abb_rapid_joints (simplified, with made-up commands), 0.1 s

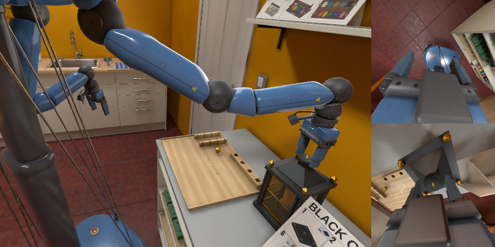R joints 59 55 50 0 -105 -15, 407 -761 282, 0 -1 -100, -70 -72 1, 58. L joints 6 -27 138 0 -99 0, 302 239 157, 21 2 -98, 10 -99 0, 94. Torso joints 831. Base. Camera -267 -737 671, 72 50 -48, 59 -80 6
T_ROB_R: MoveAbsJ [58.9,55.4,49.6,-0.3,-104.8,-14.8], v10, fine, tool0;
T_ROB_R: g_MoveTo 58.3;
T_ROB_L: MoveAbsJ [5.9,-27.1,138.3,-0.1,-99.3,-0.2], v10, fine, tool0;
T_ROB_L: g_MoveTo 94.0;
Set_torso [831.2];
Set_base [0.0,0.0,0.0];

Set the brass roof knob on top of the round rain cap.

T_ROB_R: MoveAbsJ [58.5,55.6,52.2,-0.2,-107.3,-14.8], v150, fine, tool0;
T_ROB_L: MoveAbsJ [6.0,-27.1,138.2,-0.1,-99.3,-0.2], v10, fine, tool0;
Set_base [0.0,0.1,0.0];
